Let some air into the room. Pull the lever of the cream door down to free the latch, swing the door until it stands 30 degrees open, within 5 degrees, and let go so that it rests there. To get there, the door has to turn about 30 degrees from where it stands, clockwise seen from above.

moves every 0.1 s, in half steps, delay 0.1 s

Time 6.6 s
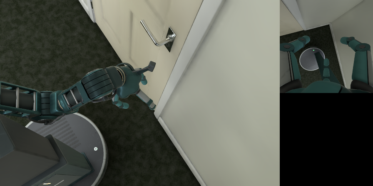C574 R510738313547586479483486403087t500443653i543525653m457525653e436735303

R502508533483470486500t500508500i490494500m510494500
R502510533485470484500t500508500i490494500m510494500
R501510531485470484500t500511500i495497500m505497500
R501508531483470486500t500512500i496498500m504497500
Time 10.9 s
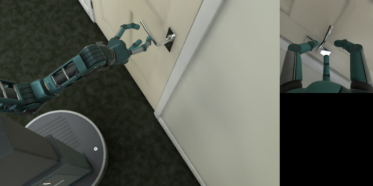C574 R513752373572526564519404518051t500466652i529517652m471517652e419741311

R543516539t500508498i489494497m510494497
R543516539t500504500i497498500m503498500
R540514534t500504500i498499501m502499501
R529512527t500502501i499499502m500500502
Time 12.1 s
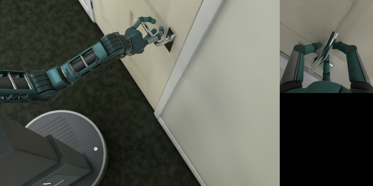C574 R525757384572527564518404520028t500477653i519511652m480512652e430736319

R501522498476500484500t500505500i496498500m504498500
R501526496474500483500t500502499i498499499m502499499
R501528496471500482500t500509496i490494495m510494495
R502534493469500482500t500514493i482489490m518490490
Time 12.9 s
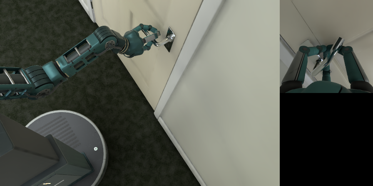C574 R527767382579530553495417555000t500492648i508505648m495503646e427736322

R508526479477500486500i510506506
R507522481483500491500i510506506
R505518488488500495500
hold
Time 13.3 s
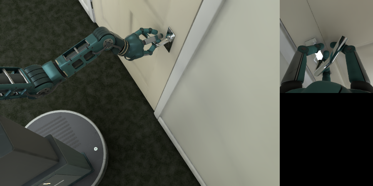C574 R528769380581530549489424564021t500483652i521512655m486508652e427736323

Ri498499500
Ri496498499
R500512492i495497498
R494514487495502497500i494496498
R486514481494504495500i493496497
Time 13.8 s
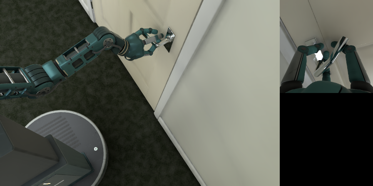C574 R528769380582530549489424565022t500483652i520512655m485509652e426736323

R474514477495506497500i492496497
R460512472498506501500i492496497
R447508470506508505500i493496497
R436504467513510509500i494496497
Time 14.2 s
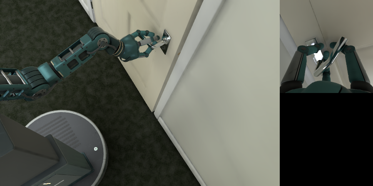C574 R522769376584530545492425565019t500483652i516510653m485509652e420740320

R426498470520512511500
R420494472525512513500i494497498
R419490475529512514500
R418490477529514514500
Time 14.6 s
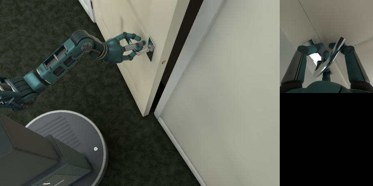C574 R507767372585530542504415552017t500483652i514508652m485509652e408744312

R420488478531514513500i496498499
R421488480531512511500
R419490481526512509500
R419492481521514506500i498499500
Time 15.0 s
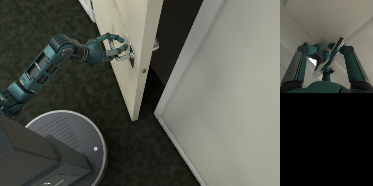C574 R490763368587529540517406531016t500483652i513508652m485509652e398746302

R419494481516514505500
R419496483511512503500
R424500486507512502500i499499500
R431500488507512502500
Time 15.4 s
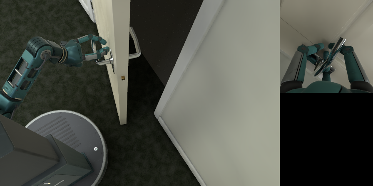C574 R473761364590527535522404519016t500483652i513508652m485509652e391746293

R438500490504510501500i500500499
R445502492502510501500i500500499
R456502495502508501500m500500501
R468502497502506499500
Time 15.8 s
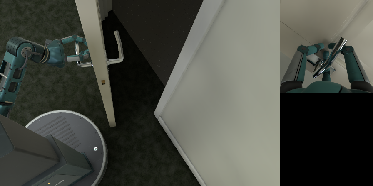C574 R461761362592527529524404514016t500483652i514508652m486508652e390745288

R477502499m499501501
R485502500500502500500
Ri501500500m498501501
R498500501i501500501
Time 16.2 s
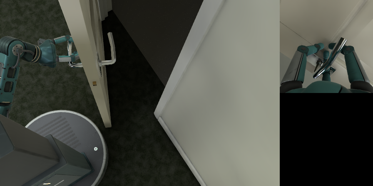C574 R457761362593527526524404512016t500483652i514508652m486508652e391745287

hold
hold
R498496501504500501500t500494500i506503500m492504501
R498492501509500501500t500497500i503502500m494503501
R498486499t500493500i508504500m489506501
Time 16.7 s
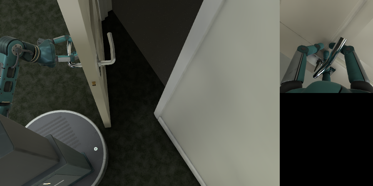C574 R456760362592527527525404510022t500480652i517510653m483510652e391745287

R498484499t500498500i502501500m493504501
R496486499t500493500i506503500m490506500
R496488499t500498500i502501500m494503500
R496490499t500493500i506504500m495503499
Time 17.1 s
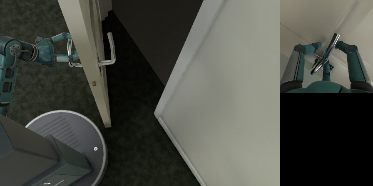C574 R455757362592527527525404508037t500475653i522513653m474515653e391745287

R493492498t500497500i503501500m501499500
R484492495t500492500i507504500m498501500
R470492490t500489500i510506500m493504500
R450486486t500489500
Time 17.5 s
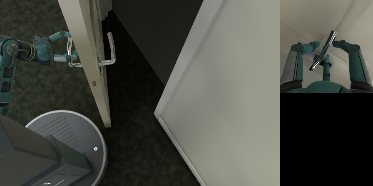C574 R453755361592527528525404509047t500468653i527516653m472516653e392745285

R433482481t500493500
R426478477
R426480477
R440484481
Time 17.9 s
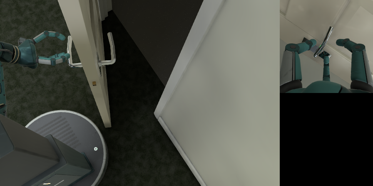C574 R439751357592527528525404509064t500459653i535520653m465520653e397744282

R459490488502500499500
R479496494
hold
hold
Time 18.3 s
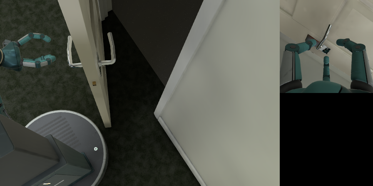C574 R431750354592526528525403508065t500459653i535520653m465520653e399744282

hold
hold
hold
hold
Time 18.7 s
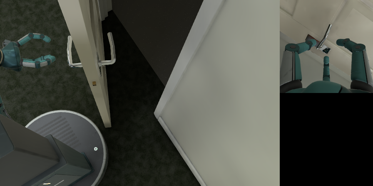C574 R431750354592526528525403508065t500459653i535520653m465520653e399744282

hold
hold
hold
hold
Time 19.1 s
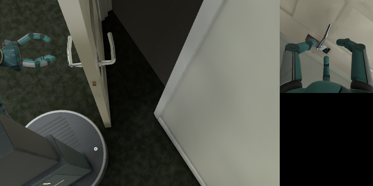C574 R431750354592526528525403508065t500459653i535520653m465520653e399744282

done
